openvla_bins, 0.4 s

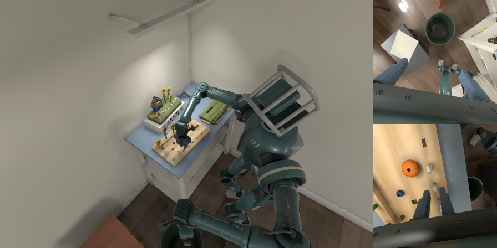R -20 153 1185, 5 67 74, 74 48 -47, 20. L 3 421 726, 6 66 75, -7 -75 66, 110. Base. Camera 1060, -6 -66 -75

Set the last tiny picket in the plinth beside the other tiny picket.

129 140 141 128 129 127 46 128 128 128 128 128 128 255 128 128 128
